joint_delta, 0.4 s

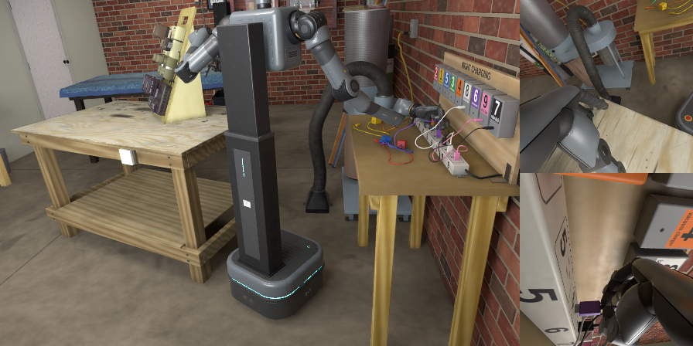R joints 9 23 7 48 -61 -86 64, 351 -663 942, -70 -56 -44, 39 -82 42, 0, tips 16 37 107, 24 51 109, 6 44 68, -13 41 60. L joints -44 31 63 132 87 -101 -34, 181 522 1141, -21 -4 -98, -92 34 18, 71, tips 17 13 122, 29 -104 124, 6 -44 75, -13 -40 67. Torso joints 838. Base. Camera -1244 -1138 1438, 66 64 -39, 67 -74 -8

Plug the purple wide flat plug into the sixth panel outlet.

R507501498478502506510501t503512494i499488492m500501498r500501499 L500500500503500500503500t500500500i500498500m500500500r500500500
